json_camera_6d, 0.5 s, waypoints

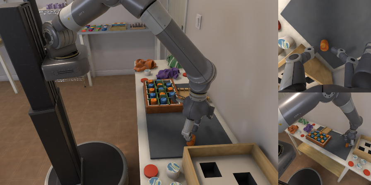R 220 165 760, 4 85 53, 61 -44 66, 41, tips 0 -34 176, 30 125 157, 0 31 178, -30 125 157. Camera 1453, -4 -85 -53
{"arm": {"position": [0.220, 0.165, 0.760], "rotation": [-0.794, -0.294, 0.532, 0.607, -0.443, 0.660], "gripper": 0.041, "thumb": [0.000, -0.034, 0.176], "index": [0.030, 0.125, 0.157], "middle": [0.000, 0.031, 0.178], "ring": [-0.030, 0.125, 0.157]}}

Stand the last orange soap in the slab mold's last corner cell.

{"arm": {"position": [0.222, 0.179, 0.768], "rotation": [-0.793, -0.292, 0.534, 0.607, -0.443, 0.659], "gripper": 0.025, "thumb": [0.000, -0.026, 0.176], "index": [0.030, 0.125, 0.157], "middle": [0.000, 0.023, 0.178], "ring": [-0.030, 0.125, 0.157]}}
